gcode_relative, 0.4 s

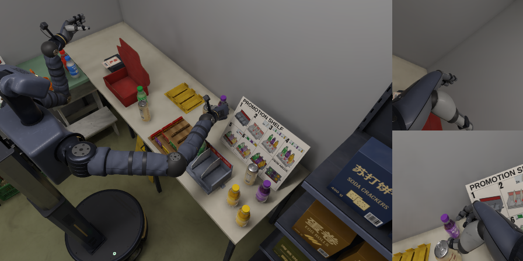R 755 -348 213, 51 64 -58, 78 -63 0, 29, tips 15 17 124, 15 78 126, 7 44 74, -10 40 66, -21 39 60. L 546 331 543, 92 -40 5, -40 -92 -1, 96, tips 15 12 123, 21 -106 124, 4 -106 125, -13 -107 122, -28 -104 102. Base. Camera -70 -867 1272, 47 38 -80, 62 -78 -1

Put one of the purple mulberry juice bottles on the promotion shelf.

T1 G91 G1 X58.9 Y16.7 Z-3.9 A0.0 B0.1 C-14.6 S28.9
